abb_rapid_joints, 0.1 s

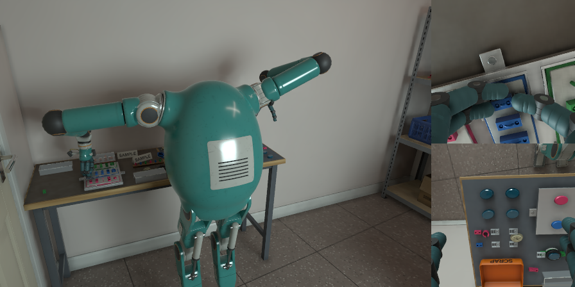R joints 72 127 -70 137 105 -69 -62, 251 -422 221, 0 -1 -100, 0 100 -1, 126, tips 0 -75 146, 12 74 147, -12 74 147. L joints 19 87 -32 103 -100 66 2, 350 485 19, 1 0 -100, 94 -34 1, 10, tips 0 17 130, 12 -3 130, -12 -16 131. Torso joints 470. Base. Camera -1089 453 722, 85 -37 -38, -40 -92 1
T_ROB_R: MoveAbsJ [72.1,127.0,-70.5,137.3,105.3,-69.2,-61.7], vmax, fine, tool0;
T_ROB_R: g_MoveTo 126.1;
T_ROB_R: Set_thumb [0.0,-74.9,145.6];
T_ROB_R: Set_index [11.5,73.7,146.7];
T_ROB_R: Set_middle [-11.5,73.7,146.7];
T_ROB_L: MoveAbsJ [19.5,86.9,-31.7,103.2,-99.9,66.3,2.3], vmax, fine, tool0;
T_ROB_L: g_MoveTo 9.9;
T_ROB_L: Set_thumb [0.0,17.3,130.3];
T_ROB_L: Set_index [11.5,-3.2,129.9];
T_ROB_L: Set_middle [-11.5,-16.2,131.3];
Set_torso [469.8];
Set_base [0.0,0.0,0.0];

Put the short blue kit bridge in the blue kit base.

T_ROB_R: Set_index [11.5,73.6,146.8];
T_ROB_R: Set_middle [-11.5,73.6,146.8];
T_ROB_L: g_MoveTo 7.3;
T_ROB_L: Set_thumb [0.0,16.3,130.3];
T_ROB_L: Set_index [11.5,-3.1,129.9];
T_ROB_L: Set_middle [-11.5,-14.2,130.8];
